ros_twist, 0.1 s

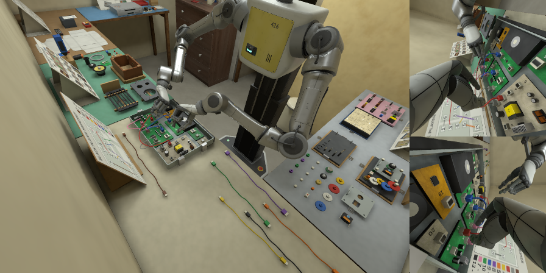R 572 -258 62, 76 2 -65, 2 100 6, 13, tips 15 30 134, 16 72 136, 7 47 77, -11 43 71. L 564 -43 130, 62 -1 -79, -12 99 -10, 11, tips 15 -31 135, 17 -70 136, 6 -47 80, -11 -44 71. Base. Camera 896 491 760, -47 -48 -74, -77 63 7

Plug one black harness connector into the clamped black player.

right_twist: {linear: {x: -0.045, y: 0.041, z: 0.198}, angular: {x: 0.00, y: 0.05, z: 0.13}}
right_gripper: {position: 0.013}
right_thumb: {thumb_x: 0.000, thumb_y: 0.000, thumb_z: 0.000}
right_index: {index_x: 0.000, index_y: 0.011, index_z: -0.003}
right_middle: {middle_x: 0.000, middle_y: 0.000, middle_z: 0.000}
right_ring: {ring_x: 0.000, ring_y: 0.000, ring_z: 0.000}
left_twist: {linear: {x: -0.009, y: 0.167, z: 0.046}, angular: {x: -0.40, y: 0.43, z: 0.45}}
left_gripper: {position: 0.011}
left_thumb: {thumb_x: 0.000, thumb_y: 0.000, thumb_z: 0.000}
left_index: {index_x: 0.000, index_y: 0.000, index_z: 0.000}
left_middle: {middle_x: 0.000, middle_y: 0.000, middle_z: 0.000}
left_ring: {ring_x: 0.000, ring_y: 0.000, ring_z: 0.000}
cmd_vel: {linear: {x: 0.000, y: 0.000}, angular: {z: 0.00}}
